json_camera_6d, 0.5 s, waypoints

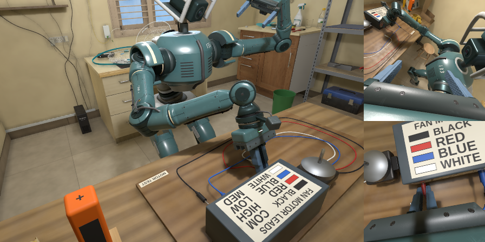R 213 126 575, 28 95 13, -82 31 -49, 10. L 281 -413 873, -66 74 -13, -71 -55 43, 110. Base. Camera 460, -4 -87 -49
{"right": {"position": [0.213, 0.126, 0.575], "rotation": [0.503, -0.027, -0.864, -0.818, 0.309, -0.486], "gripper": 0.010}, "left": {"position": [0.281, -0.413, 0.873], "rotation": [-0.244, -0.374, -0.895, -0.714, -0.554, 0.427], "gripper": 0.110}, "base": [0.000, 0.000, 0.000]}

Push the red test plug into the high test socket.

{"right": {"position": [0.217, 0.130, 0.570], "rotation": [0.510, -0.001, -0.860, -0.817, 0.311, -0.485], "gripper": 0.000}, "left": {"position": [0.280, -0.413, 0.873], "rotation": [-0.245, -0.374, -0.894, -0.715, -0.554, 0.427], "gripper": 0.110}, "base": [-0.001, 0.000, -0.001]}
